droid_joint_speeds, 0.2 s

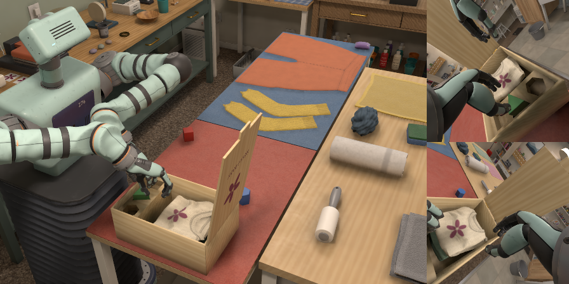R joints 130 77 -111 116 102 -51 59, 518 -167 222, 5 2 -100, 91 41 5, 30, tips 12 18 104, 18 60 105, 3 61 105. L joints 113 24 -79 111 104 -115 148, 409 -88 157, 4 1 -100, -100 2 -4, 41, tips 13 -16 104, 18 -70 105, 3 -71 105. Torso joints 220. Base. Camera 1074 -869 1004, -39 71 -58, 89 46 -3

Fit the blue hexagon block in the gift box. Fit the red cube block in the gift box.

[0.00, -0.13, 0.03, -0.09, 0.00, 0.00, 0.06, 0.34, 0.000, -0.049, 0.000, 0.000, 0.047, 0.000, 0.000, 0.047, 0.000, -0.09, 0.35, 0.14, 0.29, -0.01, 0.00, -0.22, 0.28, 0.000, 0.040, 0.000, 0.000, -0.017, 0.000, 0.000, -0.014, 0.000, -0.006, 0.000, 0.000, 0.00]
